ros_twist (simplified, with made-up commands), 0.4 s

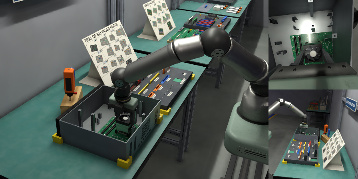R 541 278 71, 0 -18 -98, -100 3 0, 58. Base. Camera 92 1221 800, 35 -80 -49, -91 -42 3

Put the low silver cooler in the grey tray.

twist: {linear: {x: 0.015, y: -0.064, z: 0.138}, angular: {x: 0.00, y: 0.00, z: 0.00}}
gripper: {position: 0.048}
cmd_vel: {linear: {x: 0.000, y: 0.000}, angular: {z: 0.000}}
